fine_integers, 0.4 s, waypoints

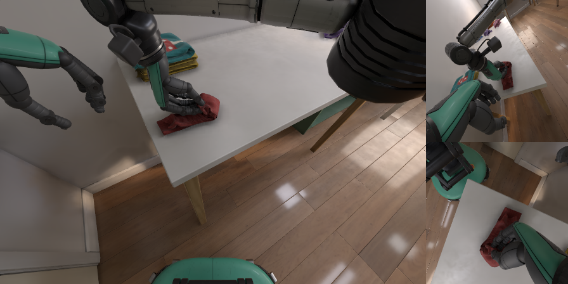R 538 34 843, 21 -79 -57, -15 55 -82, 1, tips 14 40 123, 22 55 126, 4 57 124, -13 57 122, -29 59 110. L 431 216 917, 0 -1 -100, -74 67 -1, 37, tips 15 -21 125, 21 -72 125, 4 -73 125, -12 -73 122, -28 -75 109. Base. Head 0 32. Camera 245 0 1087, 59 0 -80, 0 -100 0
53754,3437,84267,-3477,26643,-13903,116,1440,4013,12299,2245,5532,12554,377,5725,12430,-1286,5706,12183,-2867,5860,11008,43085,21623,91669,12717,-28705,213,3666,1477,-2084,12455,2103,-7242,12500,407,-7257,12549,-1222,-7282,12160,-2789,-7510,10928,0,0,0,-14,5589

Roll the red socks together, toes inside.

53669,3714,84627,-3637,26780,-13587,2172,1509,2784,12453,2090,6524,12526,441,6558,12570,-1286,6506,12183,-2725,6642,10906,43088,21621,91668,12717,-28705,213,3685,1489,-2019,12448,2106,-7240,12498,425,-7287,12542,-1217,-7216,12177,-2792,-7493,10910,-6,-5,-2,-7,5588
